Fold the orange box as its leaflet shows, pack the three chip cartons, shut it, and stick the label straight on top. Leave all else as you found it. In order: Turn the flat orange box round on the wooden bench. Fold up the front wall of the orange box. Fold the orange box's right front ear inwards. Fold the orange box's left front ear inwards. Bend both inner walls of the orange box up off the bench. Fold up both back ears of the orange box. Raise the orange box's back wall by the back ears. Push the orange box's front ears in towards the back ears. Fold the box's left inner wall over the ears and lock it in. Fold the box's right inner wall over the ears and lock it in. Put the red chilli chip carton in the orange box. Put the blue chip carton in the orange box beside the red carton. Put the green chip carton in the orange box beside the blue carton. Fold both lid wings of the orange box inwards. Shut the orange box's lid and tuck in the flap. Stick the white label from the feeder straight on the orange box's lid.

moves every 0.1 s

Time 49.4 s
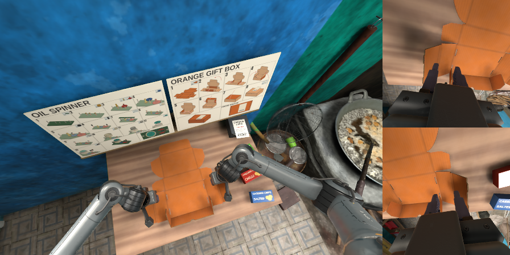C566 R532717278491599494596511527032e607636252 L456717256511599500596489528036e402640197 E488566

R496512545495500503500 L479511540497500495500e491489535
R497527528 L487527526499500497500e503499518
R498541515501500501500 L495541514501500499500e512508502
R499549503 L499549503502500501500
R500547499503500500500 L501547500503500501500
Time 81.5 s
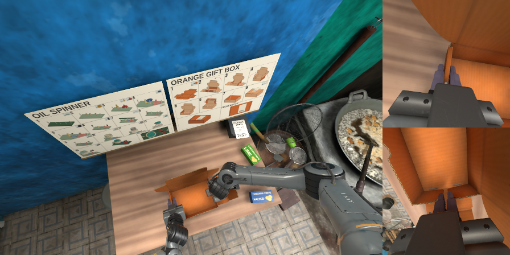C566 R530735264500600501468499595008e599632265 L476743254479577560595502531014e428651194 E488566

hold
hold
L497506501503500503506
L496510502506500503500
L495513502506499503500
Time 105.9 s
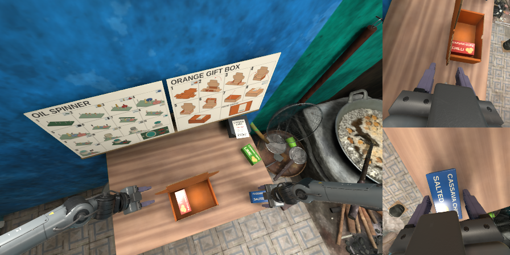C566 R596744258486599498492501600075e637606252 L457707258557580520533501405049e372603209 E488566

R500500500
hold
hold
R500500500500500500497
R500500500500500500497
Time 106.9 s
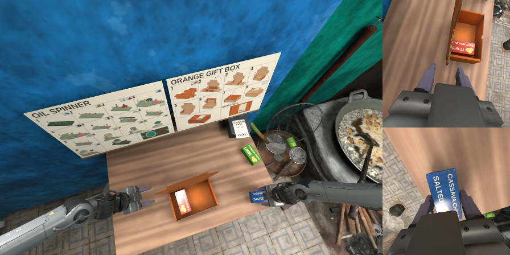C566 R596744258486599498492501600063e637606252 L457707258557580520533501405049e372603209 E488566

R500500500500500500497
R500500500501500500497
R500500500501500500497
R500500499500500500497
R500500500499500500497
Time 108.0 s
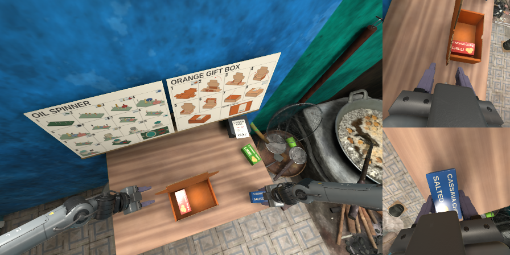C566 R596744258487599499492500600055e637606252 L457707258557580520533501405049e372603209 E488566

R500478500
R500457500e518466496
R498451501
R490454500499502501500
R476466500499511501500
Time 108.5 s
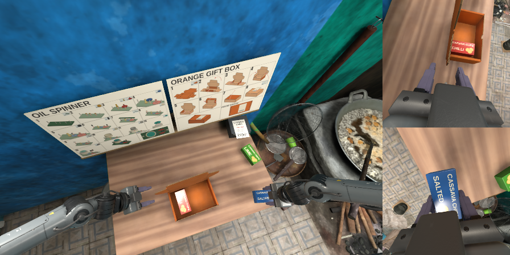C566 R593723258486599499496501600055e644592249 L457708258557580520533501405049e372603209 E488566

R463479500500520500500
R453490500500524500500
R451497500500525500500
R451499500500524500500
R450499500500524500500e478529517
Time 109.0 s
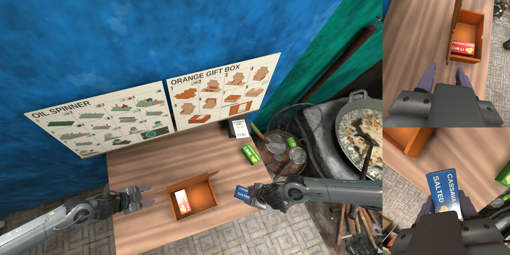C566 R567719258487599505541500591055e639600253 L457708258557580520533501405049e372603209 E488566

R450500500500524500500e474531517
R451500501500524500500e471533515
R452500500500525500500
R452499500500525500500
R451499500500524500500
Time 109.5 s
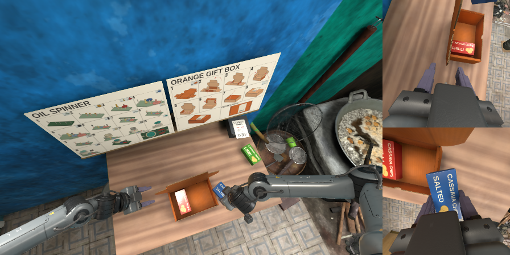C566 R540719258491599511577500563055e622619260 L457708258557580520533501405049e372603209 E488566

R451500500500524500500
R451502499500523500500e453537496
R452504498500521500500e451534493
R453510496500513500500e453527493
R458516494e459519497
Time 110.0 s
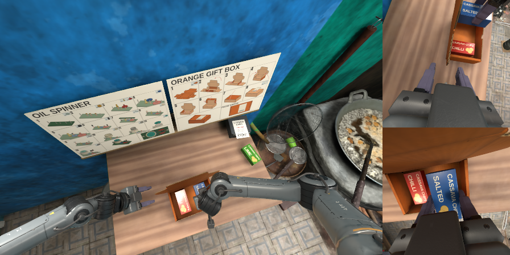C566 R513722257495599513594500534055e596639258 L457708258556580520533501405049e372603209 E488566

R475511496
hold
hold
hold
R499518500
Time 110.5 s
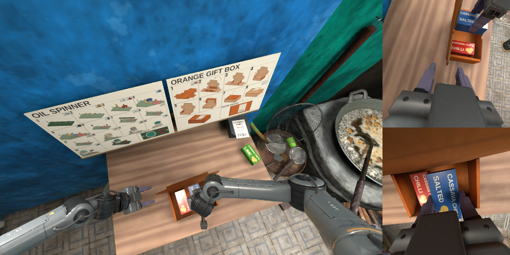C566 R509725256495599513594500534055e590641257 L457708258557580520533501405049e372603209 E488566

R500536501
R500537502
R500530501500500501500e491499506
R500524500e492499505
R500518500500500500509
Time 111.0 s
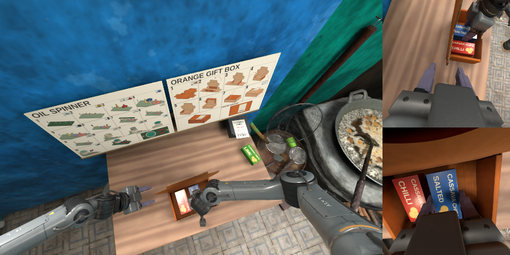C566 R509742257495599513594500534055e585640260 L457708258557580520533501405049e372603209 E488566

R500509500500500500500
hold
hold
R500500500499500501500
R500498499497499507500
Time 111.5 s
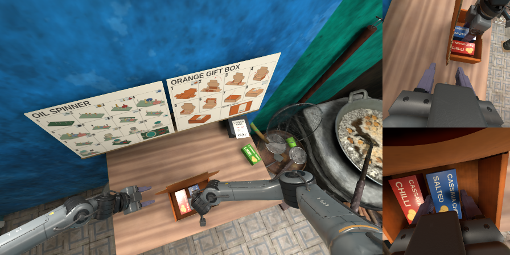C566 R509743256493599512594503534064e585640260 L456708258557580520533501405049e372603209 E488566

R500495500495498514500
R501493500494497517500
R498492498495498516503e525488506
R492495496497499510500e509494503
R486498496
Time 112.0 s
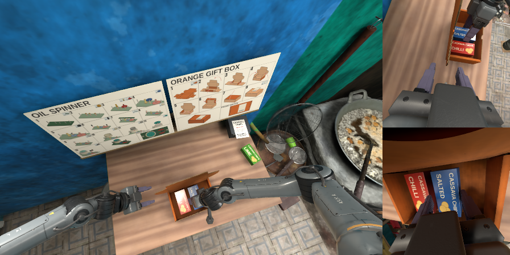C566 R507740256470595503589527536064e596635263 L457708258557580520533501405049e372603209 E488566

R483499494
R485500494500500500503
R491500496
hold
hold
hold
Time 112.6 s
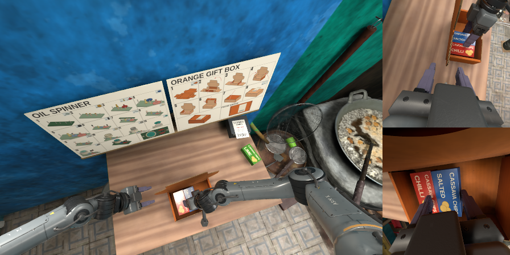C566 R502740254469595503589528536067e592637262 L457708258557580520533501405049e372603209 E488566

hold
hold
R504477502
R511457504e523484510
R525460509501499497500e527481511
R536473512502499494500e528481507
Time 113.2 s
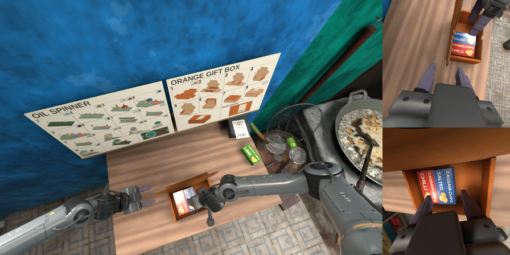C566 R509725256472596504590525537067e600632265 L457708258557580520533501405049e372603209 E488566

R546487514503499492500e528481504
R553498516504498490500e526482502
R554502517504498490500e524482501
R553502519504498490500
R551502523503498491500
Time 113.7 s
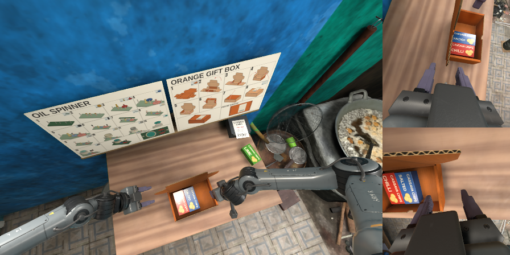C566 R538724266489599511591506541067e615621266 L457708258557580520533501405049e372603209 E488566

R549502527503497493500
R545503531502497496500e520478500
R541503534500497498503e518478501
R538502537500497500500e516480500
R537502538500497500505
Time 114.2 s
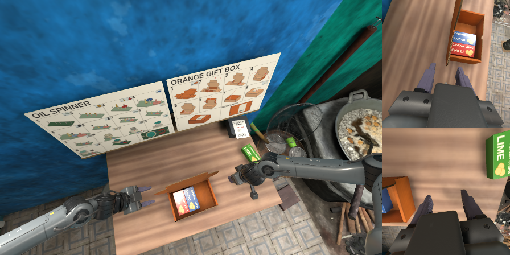C566 R561725284493599512588500547067e625610266 L457708258557580520533501405049e372603209 E488566

R537503538500497500500
R537502539500497500507
R537502538500497500500
R537502539500497500500
R536503538500497500500
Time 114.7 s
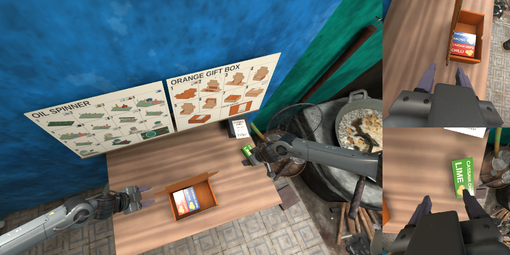C566 R582727306492599511585501552074e629604266 L457708258557580520533501405049e372603209 E488566

R534502536501497500500e497495507
R521501522
R507500507500499500503
hold
hold
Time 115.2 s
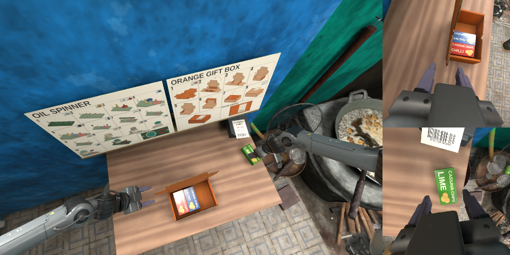C566 R589727314492599511584501554074e628603268 L457708258557580520533501405049e372603209 E488566

hold
R500500500500500499503
hold
R499500500
hold
hold
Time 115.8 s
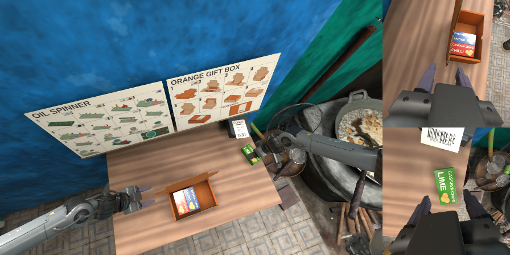C566 R589727314493599511584500554077e628603268 L457708258557580520533501405049e372603209 E488566

hold
R500519501500502500497
R500536502500504500500
R499536500500503501500
R500526500
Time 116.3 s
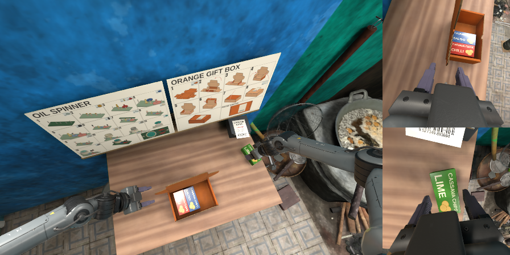C566 R589740314492599511586501551074e622610269 L456708258556580520533501405049e372603209 E488566

R501514500
hold
R501500500
R501500500500500499497
hold
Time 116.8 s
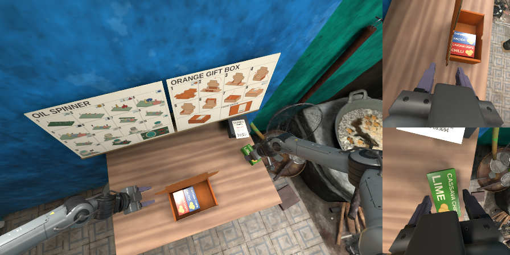C566 R589743314493599512586500551074e620613269 L457708258557580520533501405049e372603209 E488566

hold
R500500500500500500497
R500500500500500500497
R500500500500500500497
R500500500500500500497
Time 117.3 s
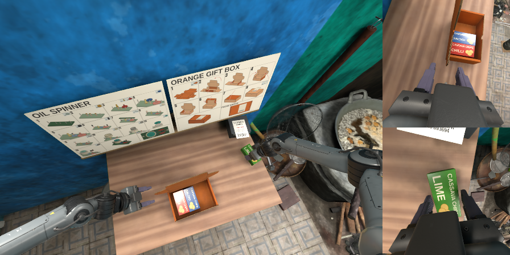C566 R589743314493599512586500551065e620613269 L457708258557580520533501405049e372603209 E488566

R500500500500500500497
R500500500500500500497
R500500500500500500497
R500500500500500500497
R500500500500500500497
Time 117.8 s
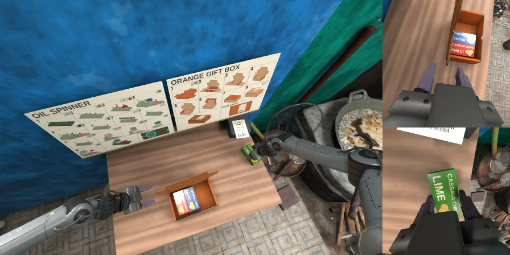C566 R589743314493599512586500551057e620613269 L457708258557580520533501405049e372603209 E488566

R500500500500500500497
R500500500500500500497
R500500500500500500497
hold
R500500500500500500497
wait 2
R500477500
R500455499500500500497e526469497
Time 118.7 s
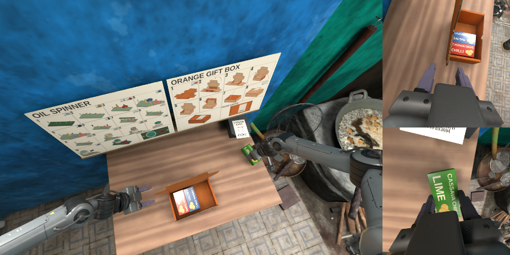C566 R589739314493599512586500551055e622611269 L456708258556580520533501405049e372603209 E488566

R499447498e527466495
R491452490e523472492
R480467477500502501500e516482492
R472481467500503501500
R467492461500503500500
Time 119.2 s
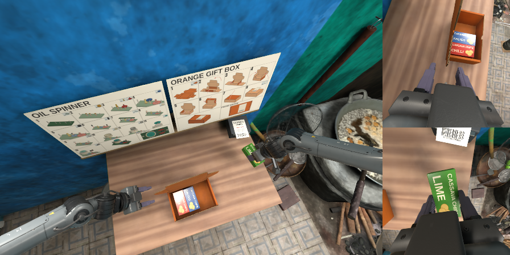C566 R582718305493599512587500549055e633598265 L457708258557580520533501405049e372603209 E488566

R466497460
R465499460499502500500
R466500461499503500500
R466500460500503500500
R465499460500502500500
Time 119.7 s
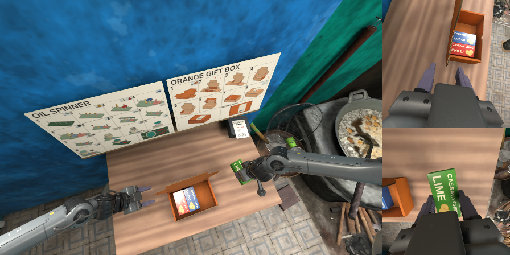C566 R563717283494599512590500544055e630604264 L457708258557580520533501405049e372603209 E488566

R463499464500503501500e483519506
R460500468500503501500e477522509
R456500473500504500500e469528509
R454500476499505500500e462532508
R452502480500505500500e458532507
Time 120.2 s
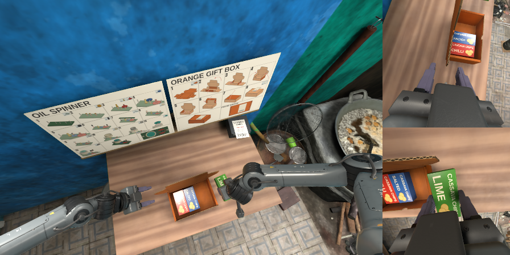C566 R540717265494599512593501538055e616618268 L457708258557580520533501405049e372603209 E488566

R452505484500504500500e453532504
R451511487e452530501
R455515491e455524499
R473511495
hold
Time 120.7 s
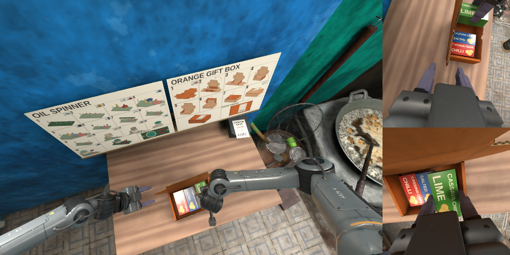C566 R516722259495599513594501534055e593632269 L456708258556580520533501405049e372603209 E488566

R502500501
hold
R500503500
R501517500
R501532500
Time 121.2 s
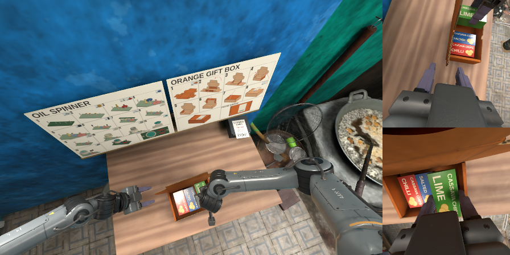C566 R517725259495599513594500534055e593632269 L457708258557580520533501405049e372603209 E488566

R500534500499500503500e498500501
R499529500498500507500e502497503
R500522501498500508500e506497502
R500516501498500507505e506498500
R500508501498500505500
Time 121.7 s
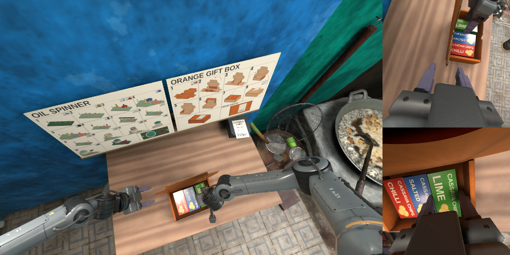C566 R516740259485598509593511534055e594632269 L457707258557580520533501405049e372603209 E488566

hold
hold
hold
hold
R503481498502500496500 L499500499500499500500
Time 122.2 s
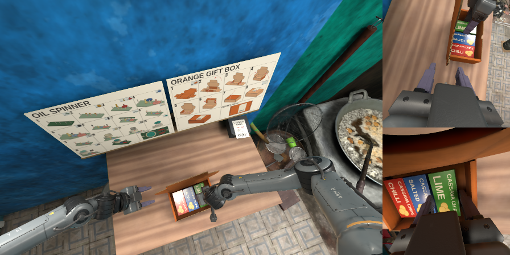C566 R517739259484598509593513534060e595631269 L457707258557580520533501406049e372603209 E488566

R505460498503499493500e506494505 L499500497
R509454502504492494500e508488509 L500499498500499500500
R515460507505484496497e515481512
R525469513505474501500 L500500500
R532476518504466506500
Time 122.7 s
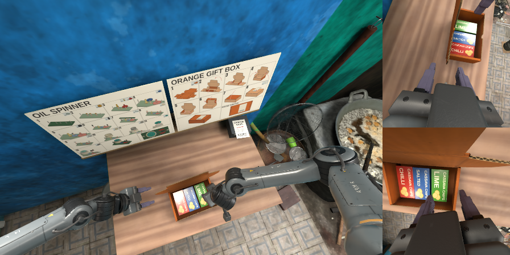C566 R525719263484598512579505561060e604622274 L456707257556580521534501406049e372602208 E488566

R536478521503463508500
R534479520503462509497
R526483522503462511500
R517487524504463512496
R508492525505464513500e511479501
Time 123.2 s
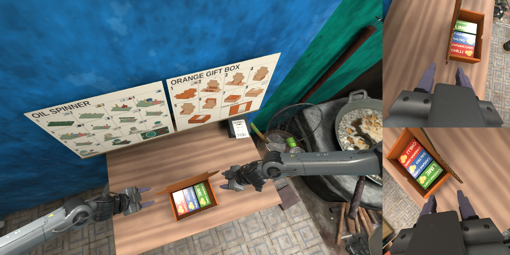C566 R540709275460592499518509598050e626599272 L456707257556580521534501406049e372602208 E488566

R500495525504465515500e501486507
R497496526504465517500e493493511
R496497524504468516500
R497498515503480509500
L500500500
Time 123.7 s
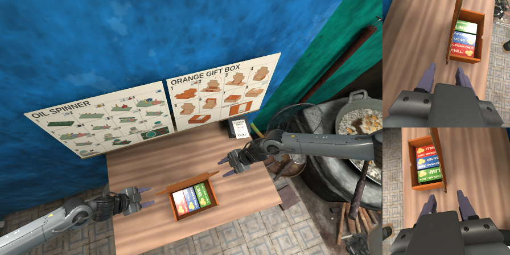C566 R538707287445581480466500594050e623595278 L456707258556580521534501406049e372602208 E488566

hold
hold
R500500500
hold
R500500500500500501500 L500500499
R500500500
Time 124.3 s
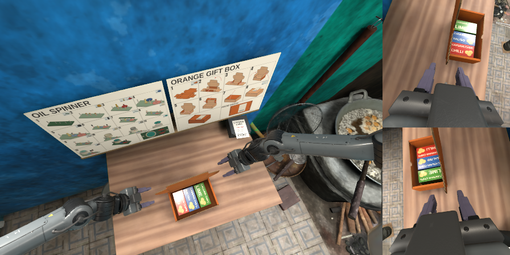C566 R539708287445581480466500594050e623595278 L456707257556580521534501406049e372602208 E488566

L500500499
hold
hold
R494510498498500499491 L507510503499500499492
R488520496497500498482 L515520507497501499483
R486523495497500499500 L518523509496501499500
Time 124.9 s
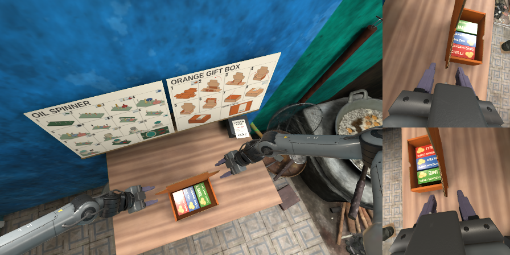C566 R535713285446581477466503594050e619599279 L461713259557580518533497406045e374606211 E488566

R487521496497500499500 L516521508497501499500
R492513497 L509512504498500499500
L502503501
L500500500500500500500
R500500501500500500468 L500500500500500500468
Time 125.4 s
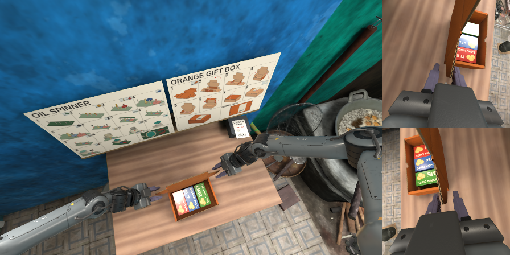C566 R532718284446581476466506594025e614603281 L464717261558580516533495406025e378611216 E488566

R500500501 L500500500
hold
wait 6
R501499500
hold
R501500501
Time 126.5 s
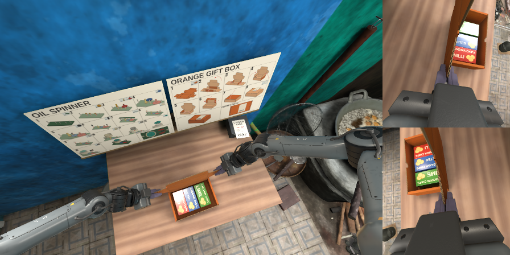C566 R532718285446581476466506594006e614603281 L464717261559580516533494406006e379611216 E488566

hold
R501500499500502500500 L500500499500498500500
R501499495500514499500 L502500496500487501500
R501499489500526498500e523502479 L505500491500475502500e498505479
R501499485500531499500e523504476 L508500487500469501500e500509477
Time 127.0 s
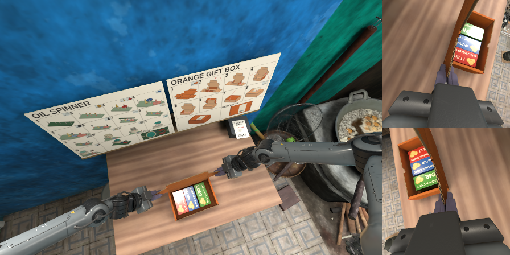C566 R533718283444582487486506599006e620604276 L465718259553581527551495414006e378613211 E488566

R499499487500531499500 L509499490500468501500
R496499488501531499500 L511499492499469502500
R494499487501531499500 L513499494499469502500
R493498487501532499500 L514499495500468501500
R492498488501532499500 L514499496500468501500
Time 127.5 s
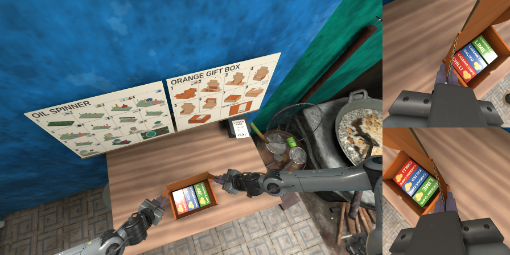C566 R532718276449583522544504589006e627610264 L470717255526582550591497458006e384624200 E488566

R490499489501531499500e490524488 L514499497500469501500e536536494
R489499491501531499500e483528490 L514499499500469501500
R488499492501531500500e478533487 L514499500501469502500
R489501492502530500500e472537486 L514500500502470502500
R491501493503525500500e470533488 L513501500502475501500e559530495
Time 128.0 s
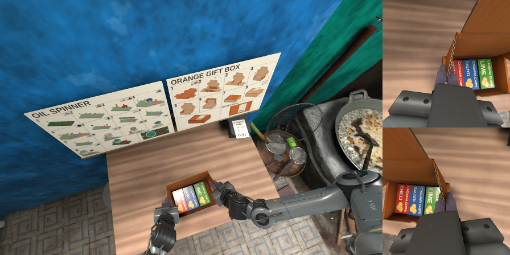C566 R528717271472583547587501549006e617626257 L476717254491582556599499516006e409644199 E488566

R492500495502520500500e470527491 L511500501502480501500e554523479
R492500496502518500500 L510500501502482501500e557518457
R493503494505515502500 L508503499505484502500e557512450
R496508491514511505500e468529472 L505508493513488505500e548504459
R499511489522506508500e474531452 L504511490521494508500e541500468
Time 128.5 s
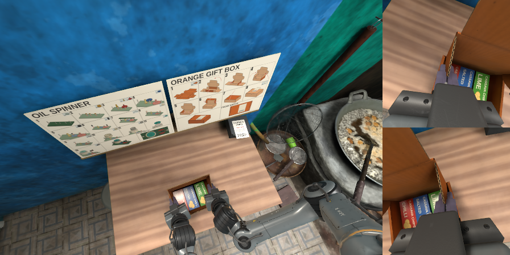C566 R525719269485576563598502520006e601641249 L480719253470575559588499547006e438652180 E488566

R502513486527502509500e481526442 L504514488526499510500e539497472
R504513489528498508500e485519441 L503514489526502511500e541496479
R504511492523496506500e486512451 L502512491521504510500e538496489
R503510494519495504500e484508461 L502511494517505508500e536496498
R502509496517495503500e480507464 L501510496515505507500e542495506
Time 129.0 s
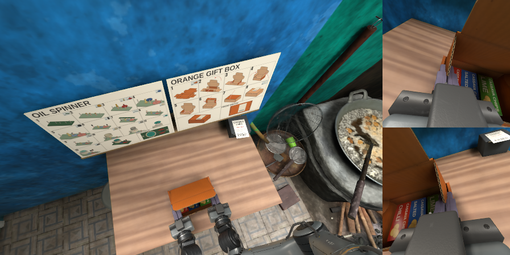C566 R527726264475539589597506525006e592650222 L481726248463537585591496542006e459650172 E488566

R502507495511497502500e484504474 L500508496509505507500e527497506
Re493502490 L498504499502506505510e501500499
L497501501499505503500
hold
hold
